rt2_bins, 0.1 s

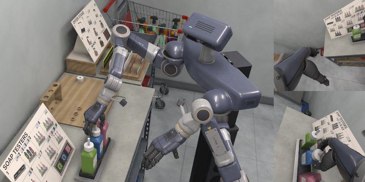R 498 -61 187, 0 -1 -100, 88 48 0, 49, tips 15 15 124, 24 79 125, 7 79 125, -10 40 64, -22 39 58. L 349 351 381, 0 0 -100, -100 0 0, 96, tips 15 12 123, 21 -106 124, 4 -106 125, -13 -107 122, -28 -104 102. Base. Camera 745 1159 1286, -27 -77 -57, -95 29 6

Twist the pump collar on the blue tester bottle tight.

0 128 128 128 128 127 153 124 128 128 128 128 128 128 128 128 128 128 128 129 128 128 128 128 128 128 128 128 128 0 128 128 128 128 128 128 128 128 128 128 128 128 128 128 128 128 128 128
